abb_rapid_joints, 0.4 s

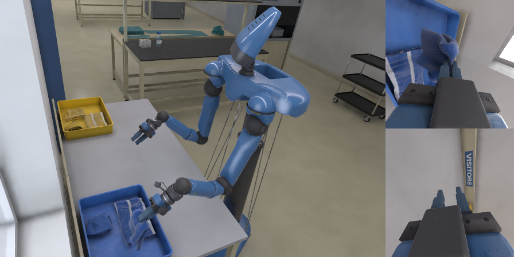R joints 12 -2 131 9 -80 -99, 540 -275 1018, 77 0 -64, 64 0 77, 31. L joints 13 19 105 11 -72 79, 685 311 1036, 81 0 -59, 59 0 81, 9. Torso joints 687. Base. Camera 954 1096 2045, -43 -73 -54, -89 44 11
T_ROB_R: MoveAbsJ [11.7,-1.6,131.3,9.2,-80.3,-99.3], vmax, fine, tool0;
T_ROB_R: g_MoveTo 31.0;
T_ROB_L: MoveAbsJ [12.7,18.9,105.3,10.9,-71.5,78.6], vmax, fine, tool0;
T_ROB_L: g_MoveTo 8.9;
Set_torso [686.7];
Set_base [0.0,0.0,0.0];

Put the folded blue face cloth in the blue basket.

T_ROB_L: MoveAbsJ [12.0,29.4,86.5,10.3,-66.3,78.0], vmax, fine, tool0;
T_ROB_L: g_MoveTo 4.4;
Set_base [0.1,0.0,0.0];
